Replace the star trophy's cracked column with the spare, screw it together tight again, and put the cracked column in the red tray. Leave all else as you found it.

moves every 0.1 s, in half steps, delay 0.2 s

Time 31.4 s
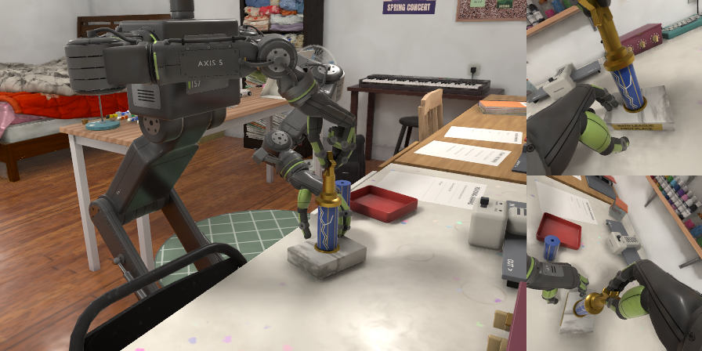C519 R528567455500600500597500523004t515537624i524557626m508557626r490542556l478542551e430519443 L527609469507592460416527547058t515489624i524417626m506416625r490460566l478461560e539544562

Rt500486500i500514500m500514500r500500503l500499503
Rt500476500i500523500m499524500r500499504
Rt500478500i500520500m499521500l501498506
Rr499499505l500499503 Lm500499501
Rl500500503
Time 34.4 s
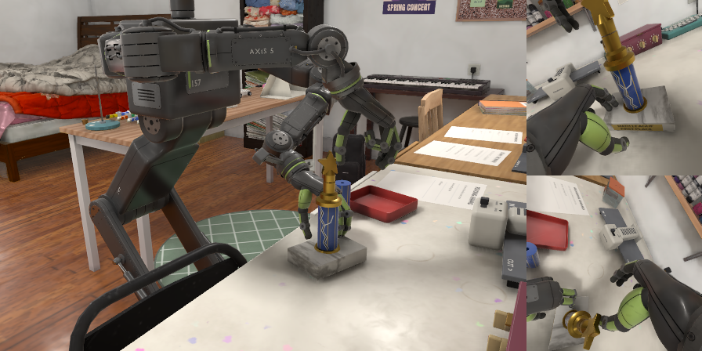C519 R543566457487599499598513512062t512507624i523584626m507584626r490540566l479539560e450515450 L528609468507591460416527547058t515490624i524417626m506417625r490460566l478461560e539544561

R449496512500504500500t502502500 Lm498504501
R446498487t502500500
R461498465500502500500t502498500
R484498450500504500500
R511498449
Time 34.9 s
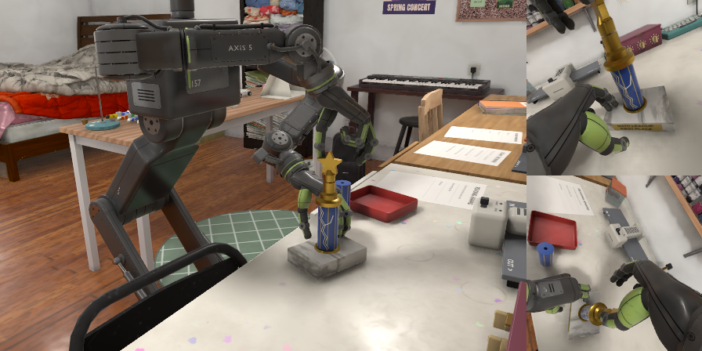C519 R532566458488599499599512510057t516512624i523584626m507584626r490540566l479539560e439515445 L527609468507591460416527548058t515490624i524417626m506417626r490460566l478461560e539544561

R533500457500504503500t499497500 Lm500504500
R548498482t498497500e547496518
R555496506498504499500e550494521
R544496531t497500500e540494517
R525498549500504500500t498502500
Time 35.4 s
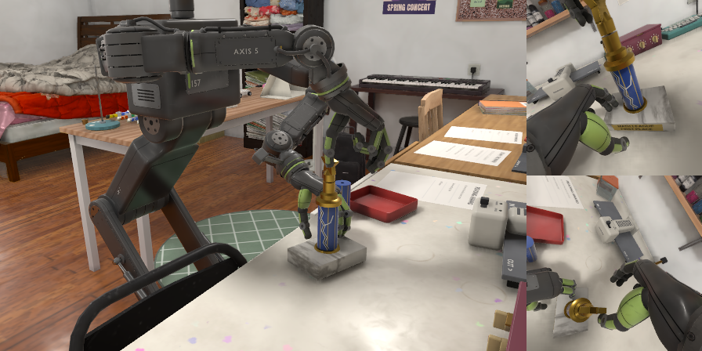C519 R540566450487599500599513506062t516507624i523584626m507584626r490540566l479539560e447515448 L528609468507591460416527547057t515490624i524417626m506418625r490460566l478461560e539544561

R498496553t499503500
R475496549500502500500t501504500 Lm499502501
R455498530498504499500
R444498506500504500500t502501500
R451498478500504500500t502499500 Lm499502500
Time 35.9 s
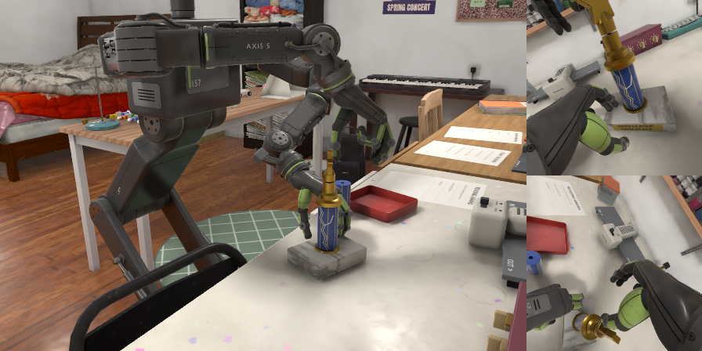C519 R539566461488599499599512503058t514511624i523584626m507584626r490540566l479539560e446514448 L528609468507591460416527547057t515490624i524417626m506417625r490460566l478461560e539544561

R469498456500504500500
R495498449t500498500e491498498
R518498450502502501500t499497500
R539498468500504500500
R553498489t498498500 Lm499502501
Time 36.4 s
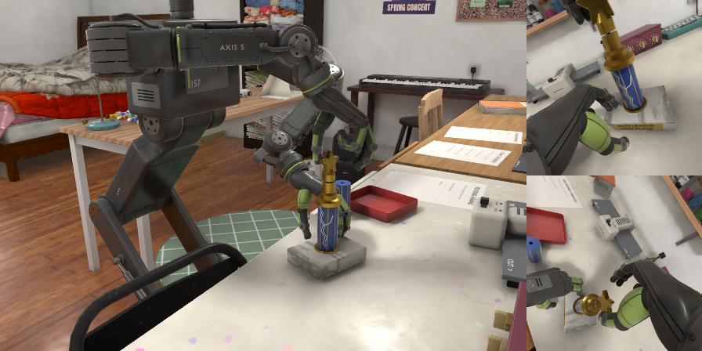C519 R533566450488599501599512500059t517510624i523584626m507584626r490540566l479539560e440514446 L527609468507591460416527548058t515490624i524417626m506417625r490460566l478461560e539544561

R551496516500502500500t498500500
R538498539500504500500t498501501
R515498551
R491498555498504499500t500504500 Lm499501501
R466498542
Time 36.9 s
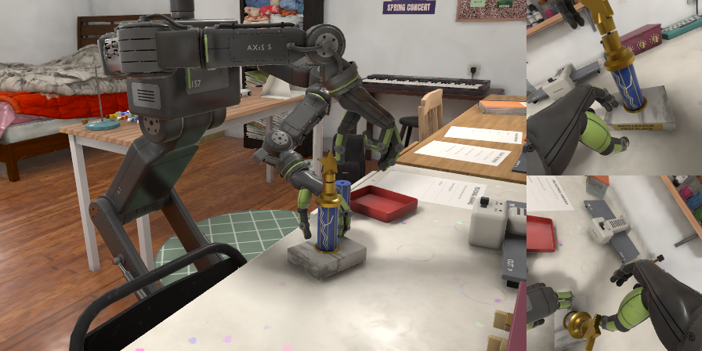C519 R544566455488599501599512497062t513507625i523584626m507584626r490540566l479539560e450514450 L527609468507591460416527548057t515490624i524417626m506417625r490460566l478461560e539544561

R448496522500504500500t502502500e457490483
R448496494500504500500t502500500e454494483
R456498472500504500500t501498500e457498486
R476500454 Lm499501500
R502498447500502500500
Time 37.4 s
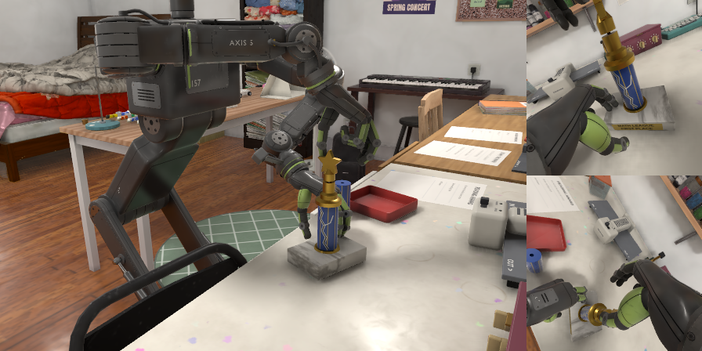C519 R532566457488599501599512493057t516512625i523584626m507584626r490540566l479539560e439512446 L527609468507591460416527548058t515490624i524417626m506417626r490460566l478461560e539544561

R528498456500504503500t499497500
R546498473499504502500
R551498501t498498500
R548496524500504500500
R531496544t498502500
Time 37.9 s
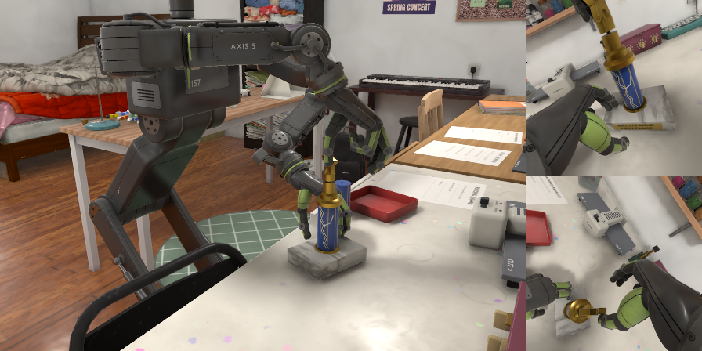C519 R539566448487599501599513491062t516506625i523584626m507584626r490540566l479539560e446514448 L527609468507592460416527548058t515490624i524417626m506416625r490460566l478461560e539544561

R507496555498504499500
R479498550498504499500t501503500e484486494
R458496535e465488486 Lm499501501
R448498509500504500500t501501500e454492483
R449498487
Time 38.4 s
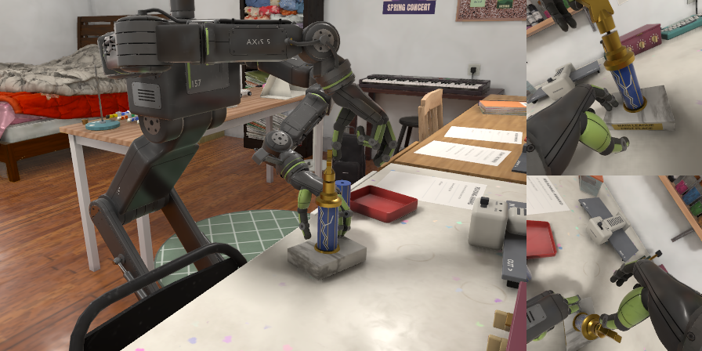C519 R539566459488599501598512488060t515509625i523584626m507584626r490540566l479539560e446512448 L527609468507591460416527548058t515490624i524417626m506416625r490460566l478461560e539544561

R464500465502502501500
R484498450502504501500
R506498455 Lm499502501
R518498471500502500500
R505496497498502496500
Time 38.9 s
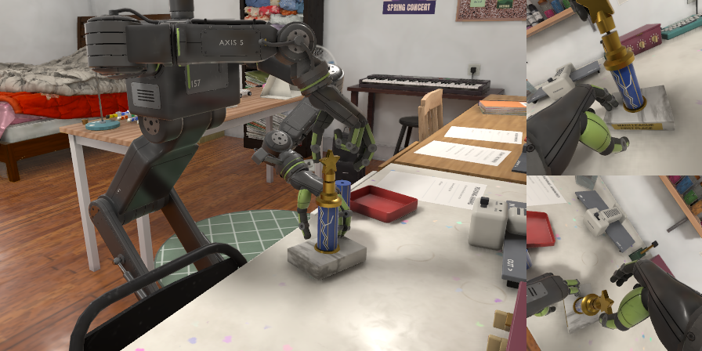C519 R532566450488599503598513484060t515509625i523584626m507584626r490540566l479539560e439512446 L527609468507592460416527548058t515490624i524417626m506416625r490460566l478461560e539544561

R479494516496502489500
R467496527496500483500
R469500534497500482500
R483502527
R494500513500500497500
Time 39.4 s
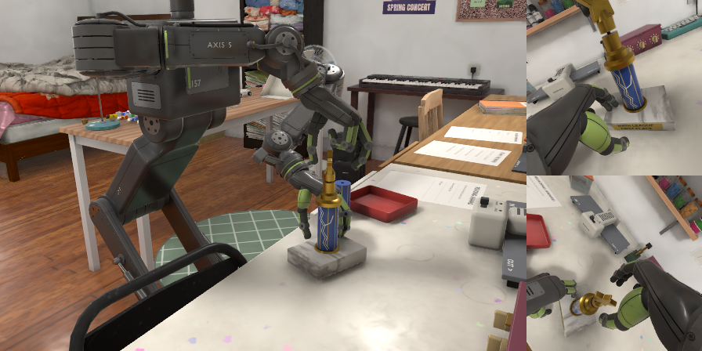C519 R529565453498600500599502483060t515509625i523584626m507584626r490540566l479539560e430514444 L527609468507591460416527548058t515490624i524417626m506416626r490460566l478461560e539544561

hold
hold
hold
hold
Rt500504500i500496500m500495500
hold
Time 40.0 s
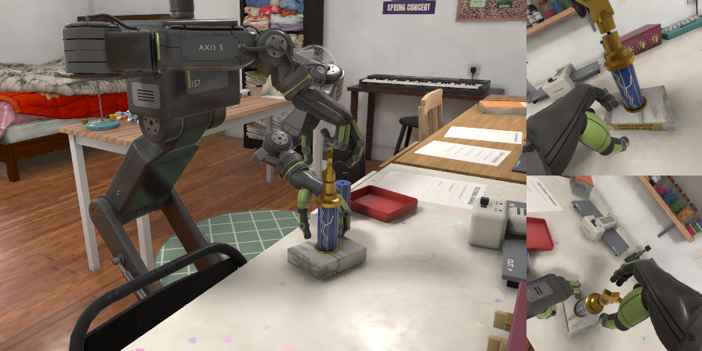C519 R528566455500600500599500483060t515509625i523584626m507584626r490540566l479539560e429514443 L527609468507591460416527548058t515490624i524417626m506417625r490460566l478461560e539544561

R502498501500498500500t500504500i500495500m500495500
Rt500504500i500495500m500494500
Rt500504500i500495500m500494500
Rt500504500i500495500m500494500
R499498502500498500500t500504500i500494500m500494500
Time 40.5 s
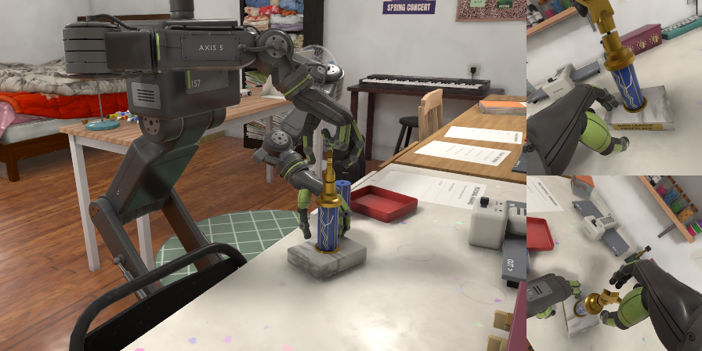C519 R528566454500600500599500484045t515515625i523576626m507575626r490540566l479539560e429514443 L527609468507591460416527548058t515490624i524417626m506417625r490460566l478461560e539544561

Rt500504500i500494500m500494500
Rt500504500i500494500m500494500 Lm499501500
Rt500505500i500494500m500494500
Rt500505500i500494500m500494500
Rt500505500i500494500m500494500
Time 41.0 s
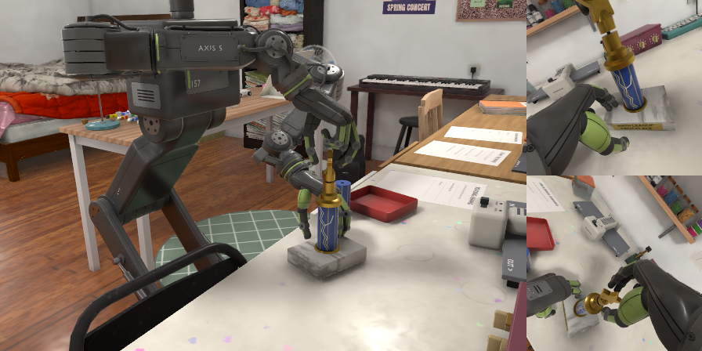C519 R528566454500600501599500485030t515521625i523567626m507566626r490540566l479539560e429514443 L527609468507592460416527548058t515490624i524417626m506417625r490460566l478461560e539544561

R500498503498498499500t500505500i500494500m500494500
Rt500506500i500494500m500494500
Rt500506500i500494500m500494500
Rt500506500i500493500m500494500
Rt500506499i500493499m500498499 Lm499501501
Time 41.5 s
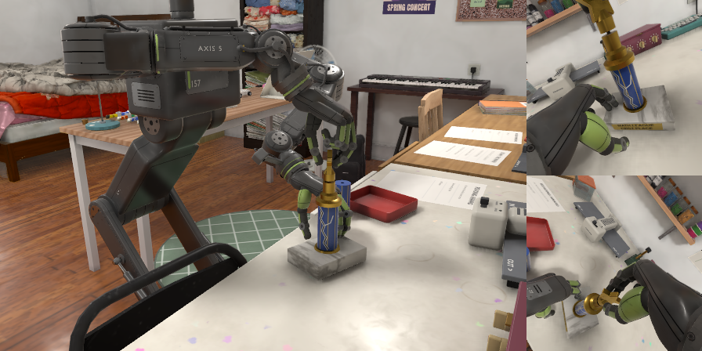C519 R528566454500600500599500486013t515530625i524558626m507557626r490540566l479539560e429514443 L527609468507592460416527548058t515490624i524417626m506416625r490460566l478461560e539544561

R499500502500494500500t500506500i500499499e497494500
R499500502500468500500t500502499i500497499m499497499
R499498502499440502500t500506498i499495498m499494498r500500499l500500499
R499494502500444500500t501509497i498491497m499492497r500500497l501500497
R499490502500472500500t501512496 Lm499502501
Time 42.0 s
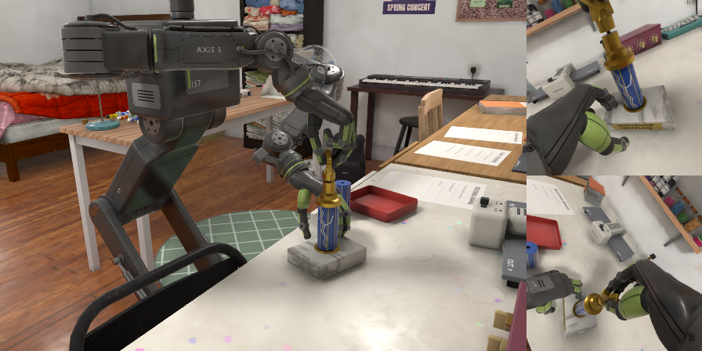C519 R528565454500600500600500508006t515533624i524555626m506554626r490540566l479539560e429515443 L527609468507591460416527548058t515490624i524417626m506416625r490460566l478461560e539544561

R499484502r500500497l501501497
R500480503r500500497l501501497
R500480503r500500497
R500482503r500500497l500500498
hold
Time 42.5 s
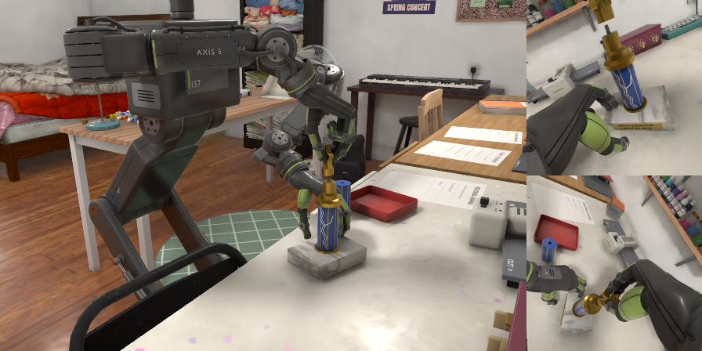C519 R528562454500600500598500521005t515534624i524553625m506553625r490540561l479540555e430515443 L527609468507591460416527548058t515490624i524417626m506416625r490460566l478461560e539544561

R500494503r500501497l500500498
hold
hold
Rr499501499l500501499
R498498499 L501504506
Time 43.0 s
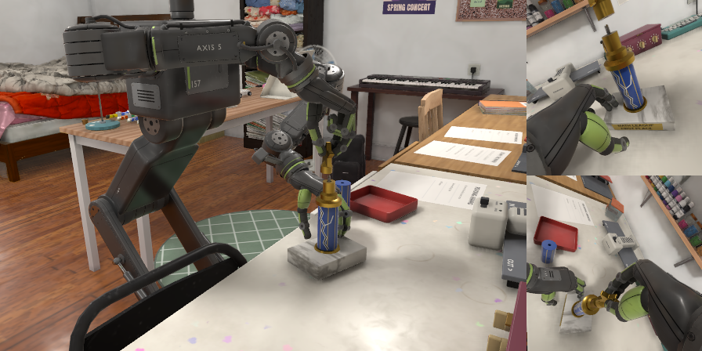C519 R528561454500600500598500520005t515533624i524553625m506553625r490541558l479540552e430515443 L527609468507591460416527548058t515490624i524417626m506417625r490460566l478461560e539544561

R492496488500504500500 L498492512
R480496471500508500500r500501499l500501499 L499476520503500503500
R465494448498512499500 L497448529506508502500m500501500
R453492431498516499500e453500495 L498424534510516500500m501499499
R446496417498518499500e448500497 L504410539515522497500
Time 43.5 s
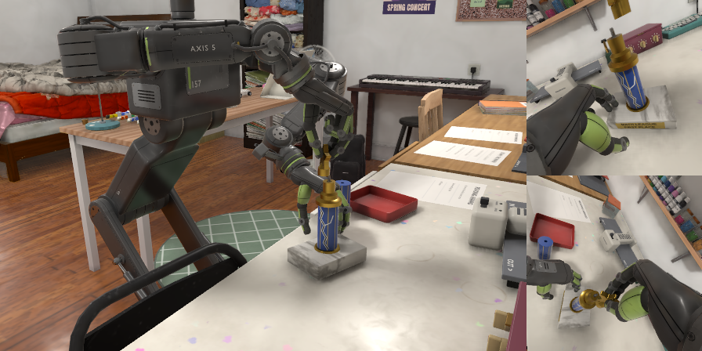C519 R524561447500600500599500515005t515533624i524553625m506553625r490542556l478541551e425515443 L527604472505592462417525550057t515490624i524417626m505418626r490460566l478461560e543540564

R444506413498516499500e453506498 L515406538520528498500
R449534420498516499500e456516500 L536414535523530498500
R458556432498518499500 L558418527523532498500
R468582451500518500500 L570430521523532498500
R478592467498518499500 L578432515520530498500
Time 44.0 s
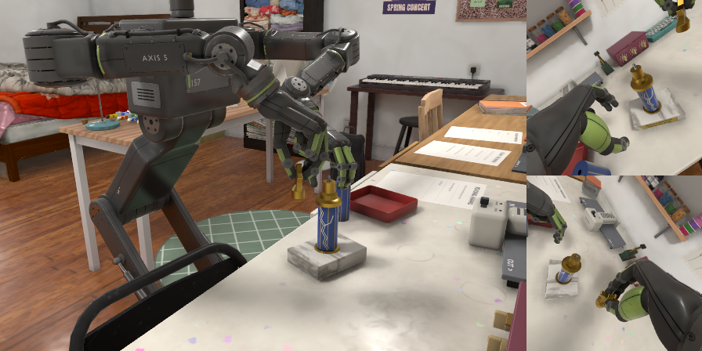C519 R511567426501600499600499499005t515533624i524553625m506553625r490542556l478542551e413518442 L534582481501598479433516573058t515490624i524417626m506417625r490460566l478461560e552518576

R487602481498516499500 L578442512520530498500
R492602491498516499500 L572448510520530498500
R497602497498518499500 L556460507517526498500
R499594502497518497500e514528501 L536472506514522499500
R500572503498514499500e517518501 L516486506
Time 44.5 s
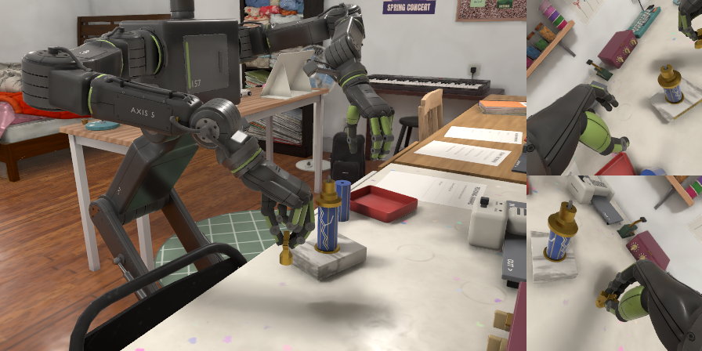C519 R507595420502600499599498483005t515533624i524553625m506553625r490542556l478542551e412527442 L553567484499600496455503589058t515490624i524417626m506417625r490460566l478461560e554505583

R500550503498510499500e512514502
R500530503498506499500e513512500
R499518504
R499508502
hold
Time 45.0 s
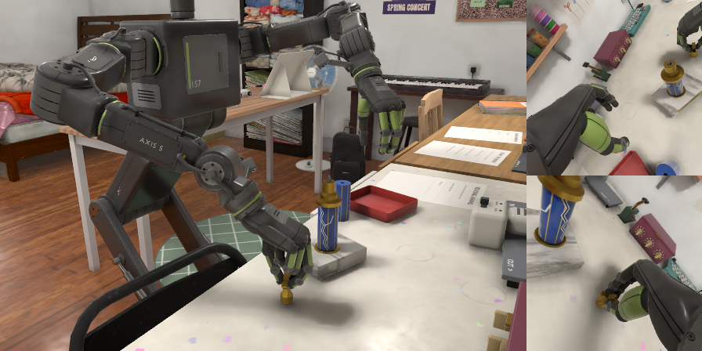C519 R507608420503600498597497475005t515533624i524553625m506553625r490542556l478542551e414531443 L555566484500600500460500592058t515490624i524417626m506417625r490460566l478461560e554505583

hold
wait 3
L500500503
hold
hold
hold
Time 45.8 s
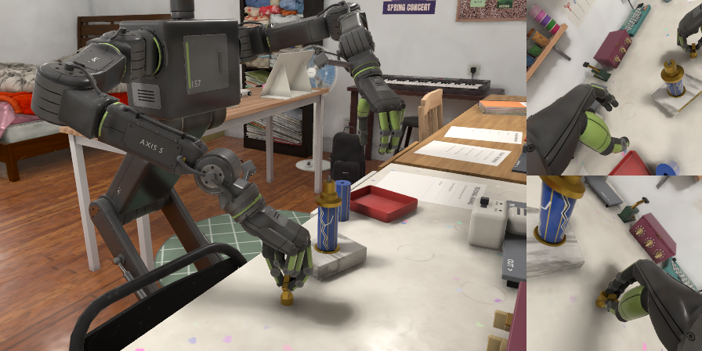C519 R507608420503600498597496475005t515533624i524553625m506553625r490542556l478542551e414531443 L556566484500600500460500592058t515490624i524417626m506417625r490460566l478461560e554505583

Rt501506498i499497499m500497499
Rt500501500i500499500m500499500
Rt500498500i500502500m500502500
Rt500496500i500504500m500504500
Rt500490500i501514500m500515500r500499502l500499501
Rt500478500i500521500m500525500l501497503
Rt500475500i499524500m500528500r500499506l501498505
Rt500484500i499521500r500499504l500499503
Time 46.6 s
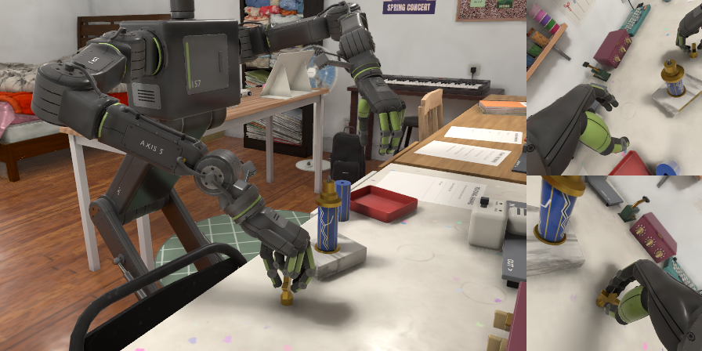C519 R507609420503600498597497475031t515521625i524567626m506569626r490541558l478540552e414531443 L556566484500600500460500592058t515490624i524417626m506417625r490460566l478461560e554505583

Rl500500502
Rt500499500r500500502l500501503
Rm500501500r500500502
Rr500500502
R500488503r500500502l500500501
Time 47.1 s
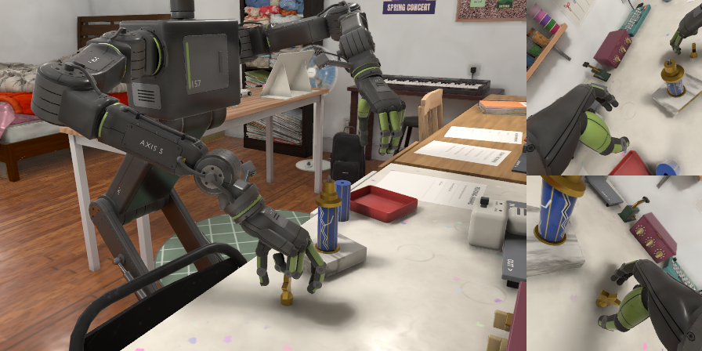C519 R507609420503600498597497475067t515505625i523587626m506587626r490540563l478540558e414531443 L556566484500600500460500592058t515490624i524417626m506417625r490460566l478461560e554505583

R499472504r500500502
R499450504r500500502
R500424503l501499501
R500406503502500501500
R499396504
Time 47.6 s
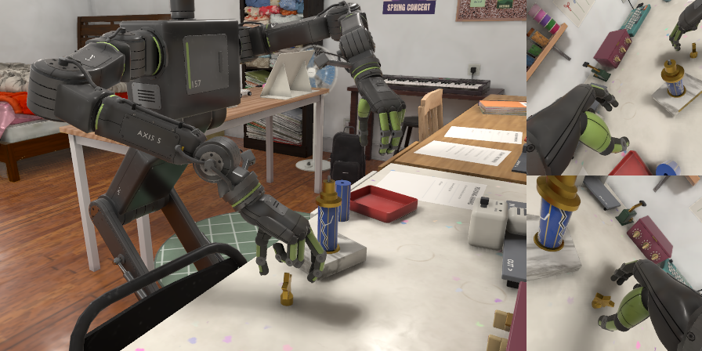C519 R507599420503600497597497475067t515505625i523587626m506587626r490540566l478540559e412528442 L556566484500600500460500592058t515490624i524417626m506417625r490460566l478461560e554505583

R504396514e494462498
R514400527502500501500
R528414548
R539436569
R547458582500500503500
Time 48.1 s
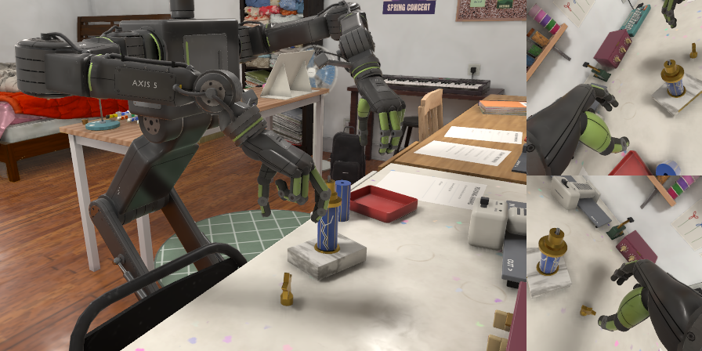C519 R510574425502600499597498475067t515505625i523588626m506587626r490540566l479539559e411519442 L556566484500600500460500592058t515490624i524417626m506417625r490460566l478461560e554505583

R553476590
R553488590502500501500e560484503
R548498586
R540500571502500501500
R528502554
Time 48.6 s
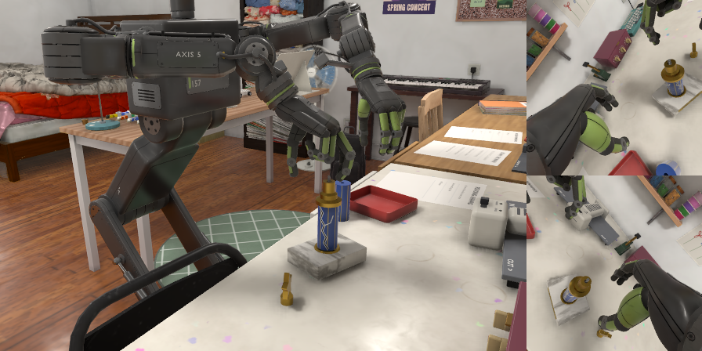C519 R524568447501600499597499475067t515505625i523588626m506587626r490540566l479539559e424515443 L556566484499600500460500592058t515490624i524417626m506417625r490460566l478461560e554505583

R516500531
R504500514
hold
R499498502
hold
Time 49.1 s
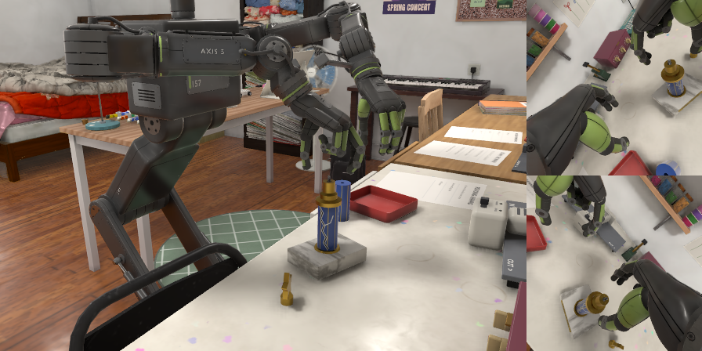C519 R528569454500600500597500475067t515505625i523588626m506587626r490540566l479539559e429515443 L556566484500600500460500592058t515490624i524417626m506417625r490460566l478461560e554505583

R500506503
R500520503
R502542501
R500562500
R499566502e507522501
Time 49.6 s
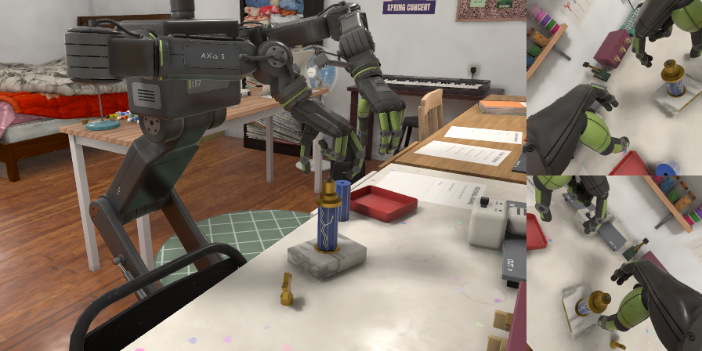C519 R528573454500600500597500475067t515505625i523588626m506587626r490540566l479539559e430517443 L556566484500600500460500592058t515490624i524417626m506417625r490460566l478461560e554505583

R500552503
R500530503
hold
R499500502500500500500
hold
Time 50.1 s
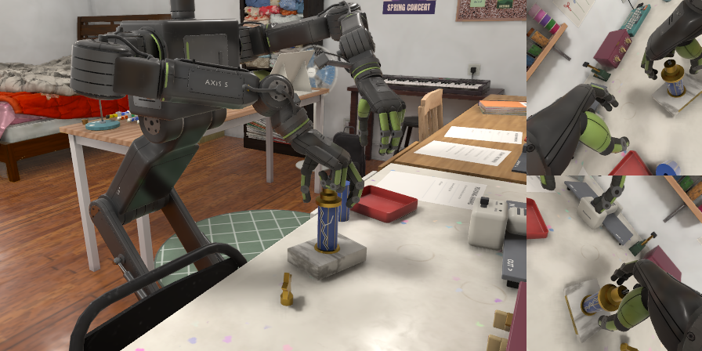C519 R528585454500600500597500475067t515505625i523588626m506587626r490540566l479539559e431521443 L556566484500600500460500592058t515490624i524417626m506417625r490460566l478461560e554505583

hold
Rt500504500i500496500m500495500
hold
Rt500504500i500496500m500495500
Rt500504500i500496500m500495500
Rt500504500i500496500m500494500
